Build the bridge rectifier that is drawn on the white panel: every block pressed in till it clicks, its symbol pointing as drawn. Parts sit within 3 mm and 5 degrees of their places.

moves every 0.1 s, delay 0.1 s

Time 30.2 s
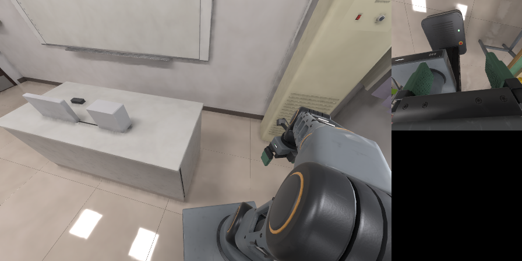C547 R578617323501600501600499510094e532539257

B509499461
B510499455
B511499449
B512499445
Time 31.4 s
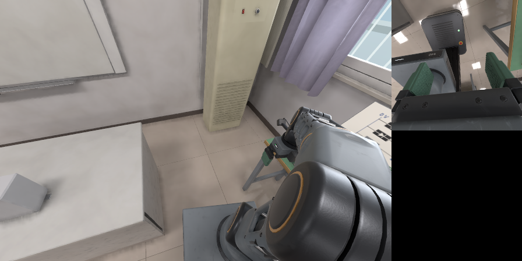C547 R578617322501600501600499510094e532539257

B518498417
B518497417
B518497416
B519497418
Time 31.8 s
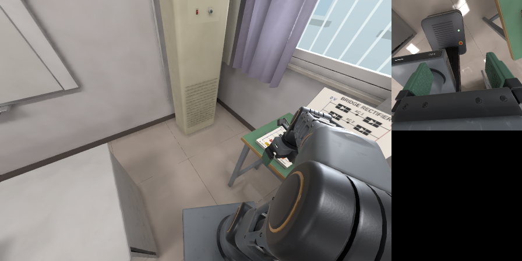C547 R578617322501600501600499510094e532539257

B518497421
B518497421
B517497422
B517498426
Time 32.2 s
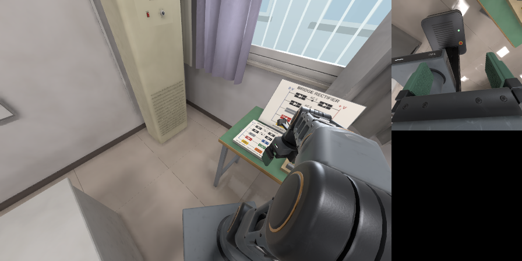C547 R578617322501600501600499510094e532539256

B517498428
B516498430
B515498432
B514498437
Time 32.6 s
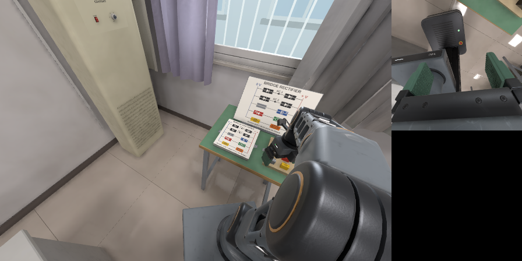C547 R578617322501600501600499510094e532539256

B513498439
B512498446
B511498450
B510498454
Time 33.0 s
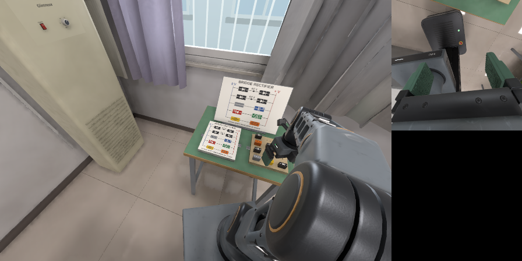C547 R578617322501600501600499510094e532539257

R499500501 B509498460
B507498466
B506498471
B504498475
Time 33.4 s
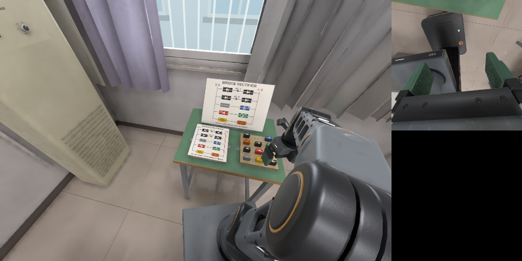C547 R578617323501600501600499510094e532539256

B503498481
B502498486
hold
hold
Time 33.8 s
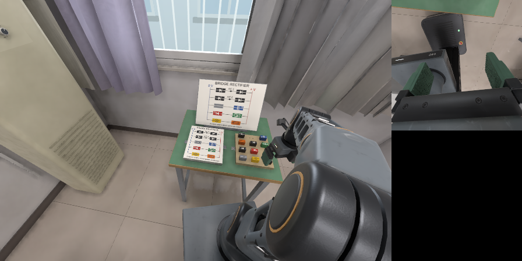C547 R578617322501600501600499510094e532539256

hold
hold
R500500506500498500460 B500500500
R499500512500496500460
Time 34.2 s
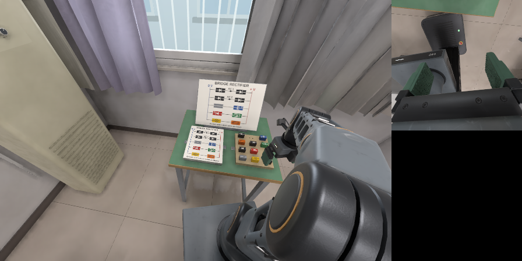C547 R578617323501600501599499511094e533539257

R499501520500491500460
R499502527500487500460
R498504537500483500460
R498507545500480500460
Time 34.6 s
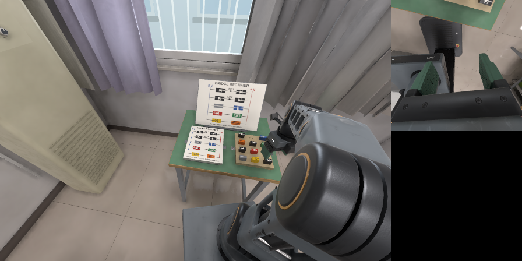C547 R577618335501600500596499528065e538538266

R497512551500478500465
R497516554500477500500
R497521555501477500500
R497526553501477501500
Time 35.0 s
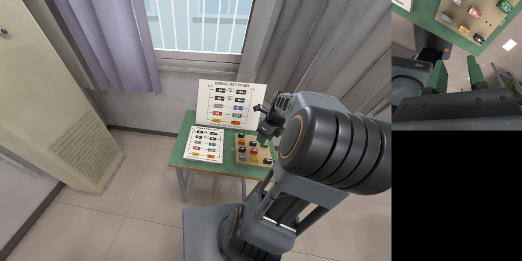C547 R576625358501600500581499558030e547541285

R497530552500477501500
R497533551501477500500
R498536548501477500500
R498538545501476500500
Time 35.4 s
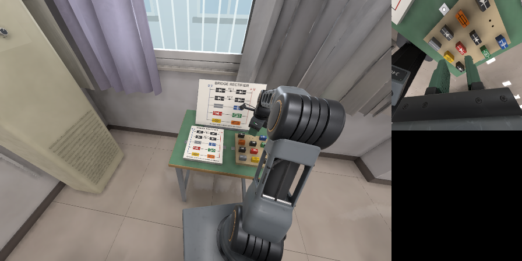C547 R575639379500600500557500582030e552551307

R498537540501477500500
R498534535501478500500
R499529528500481500500
R499524522500485500500
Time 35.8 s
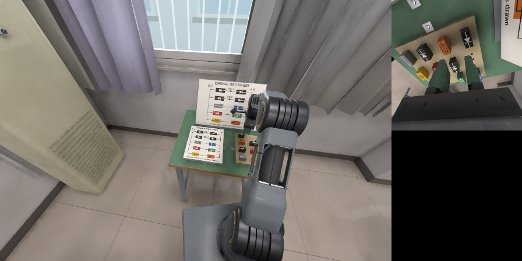C547 R574653394500600499528501596030e554564322

R500517515501490500500
R500511509501494500500
R500506505
hold
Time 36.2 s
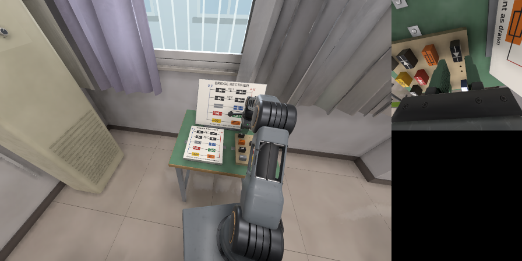C547 R574659399500600500518500598030e555569326

hold
hold
R499503499
R498507499
R498514499501500500500
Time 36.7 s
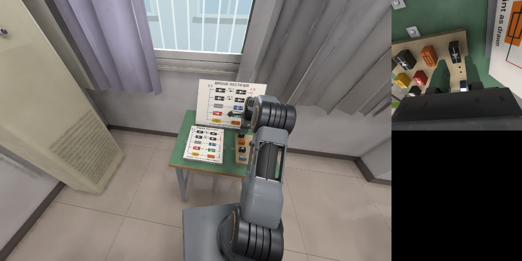C547 R573660399500600500518500598030e555570327

R498518499
R498519500
R499517500
R500512500
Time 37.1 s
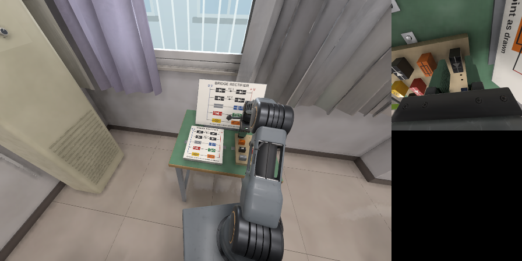C547 R573667399500600501518499598030e555573329

R500508500
R500505500
R500503500
hold
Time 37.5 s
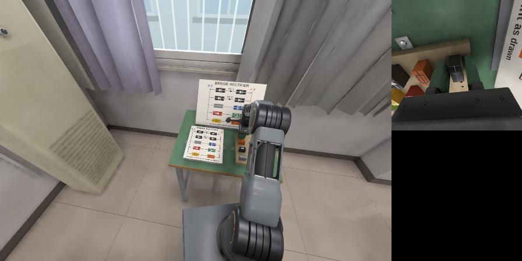C547 R573670399500600501518499598030e555574330

hold
R500500500500500500480
hold
hold
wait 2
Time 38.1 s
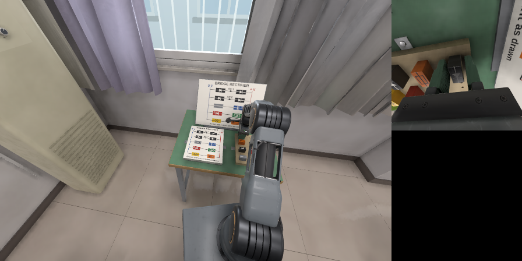C547 R573671399500600501518499598021e555574330

hold
R500499500
R500495500
R500489500
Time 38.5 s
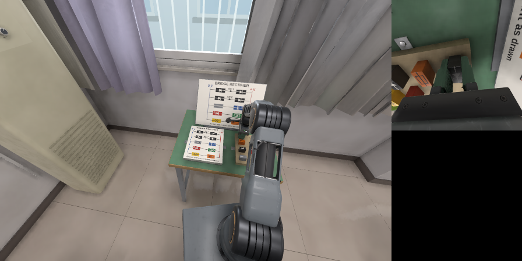C547 R573670399500600501518499598018e555573329

R499480500
R496474501
R484471503
R471472505
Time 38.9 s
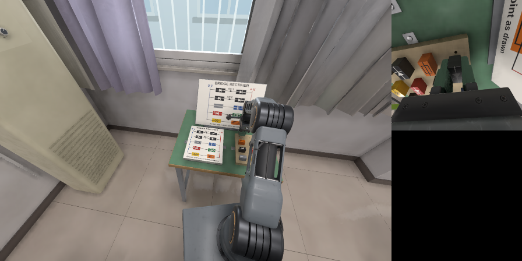C547 R571661399500600501518499598018e553569326

R461481506
R454490507
R451497508
R450499509
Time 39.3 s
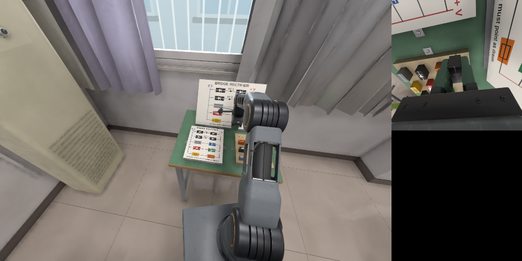C547 R553654402500600501518499598018e544566326

R451500508
R451500508
R450500508
R451501509
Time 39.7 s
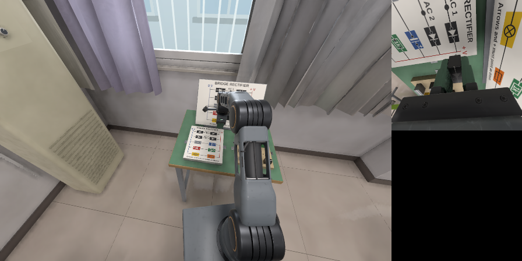C547 R532654405500600501518499598018e535569328

R453505508
R457510507
R467515505
R477518504
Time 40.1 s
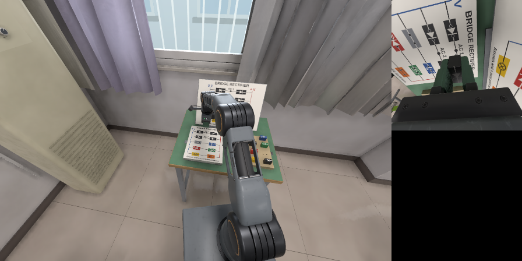C547 R512657409500600501518499598018e526575332

R488517502
R496513501
R500507500
hold
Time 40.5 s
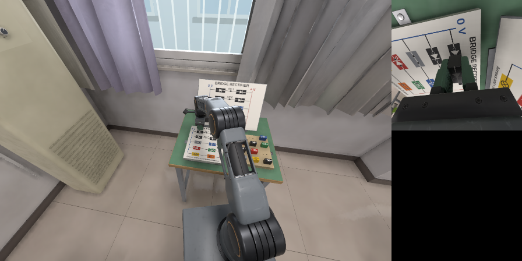C547 R508663409500600501518499598018e524579333

hold
hold
R499500500
R498500499
R498501498
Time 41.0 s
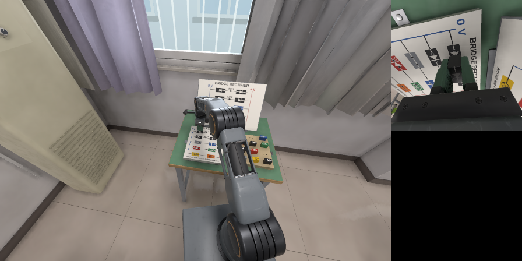C547 R508664409500600501518499598018e524579333

R499503499
R499505500
R500506500
R500506500
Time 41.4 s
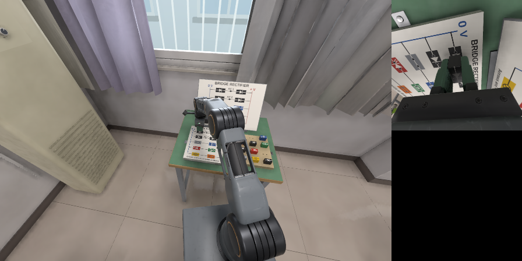C547 R507666409500600501518499598018e524580333

R500505500
R500505500
R500505500
R500506501
